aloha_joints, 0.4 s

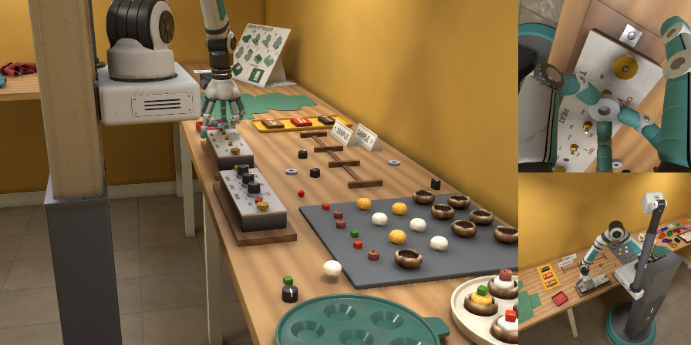R joints -58 39 113 0 28 89, 314 407 81, 0 0 -100, 86 -51 0, 28, tips 0 -22 131, 90 -29 145, 13 18 131, -13 17 131, -89 -29 145. Torso joints 772. Base. Camera -33 -1287 528, 25 91 -32, 96 -26 -1
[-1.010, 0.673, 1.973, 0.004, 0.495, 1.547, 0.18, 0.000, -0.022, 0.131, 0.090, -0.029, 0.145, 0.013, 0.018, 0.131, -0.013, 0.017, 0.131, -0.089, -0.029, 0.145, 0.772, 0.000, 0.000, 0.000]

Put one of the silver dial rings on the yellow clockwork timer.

[-1.006, 0.695, 1.960, 0.004, 0.486, 1.543, 0.08, 0.000, -0.018, 0.129, 0.090, -0.029, 0.145, 0.011, 0.015, 0.130, -0.011, 0.015, 0.130, -0.089, -0.029, 0.145, 0.772, 0.000, 0.000, 0.000]
